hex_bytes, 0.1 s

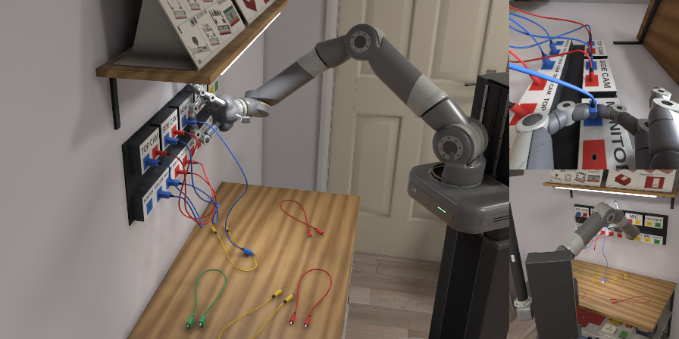R -181 625 1655, -70 -5 -71, -1 -100 7, 6, tips 0 -17 156, 30 105 172, 0 12 159, -30 125 157. Base. Camera 1852, 0 42 91, 100 -1 0

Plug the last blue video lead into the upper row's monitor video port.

7F280180F800800800FFF800800800800800800800800800800800800800800800
